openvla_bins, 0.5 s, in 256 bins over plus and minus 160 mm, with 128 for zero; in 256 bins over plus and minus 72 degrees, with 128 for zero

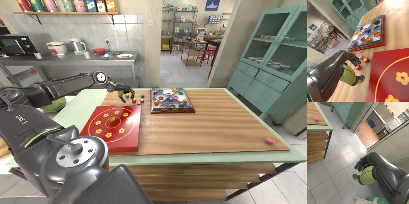R 504 328 -23, 0 80 60, 87 -30 40, 15, tips 15 32 125, 21 62 125, 4 62 125, -12 62 122, -27 64 109. L -164 -18 680, 10 73 67, -79 47 -39, 38, tips 15 -20 125, 24 -73 125, 7 -73 125, -10 -41 66, -22 -39 60. Base. Head 46 37. Camera 477, 0 -80 -60

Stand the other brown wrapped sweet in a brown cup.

128 128 128 128 128 128 39 128 128 128 128 128 128 128 128 128 128 128 128 128 128 128 49 139 128 124 165 171 102 128 128 128 128 128 128 128 128 128 128 128 128 128 128 128 128 128 128 128 128
